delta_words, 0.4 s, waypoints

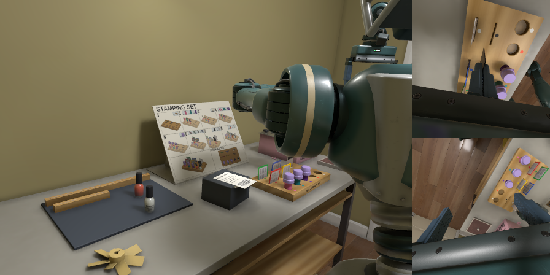R 500 35 891, 0 100 0, -100 0 9, 110. L 351 277 1066, 0 100 0, 71 0 -71, 0. Base. Camera 414, 1 24 97, 100 -5 0

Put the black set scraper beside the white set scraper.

R right 0 L right 45 down 41 away 20 tipaway 0 open 1 B500500500
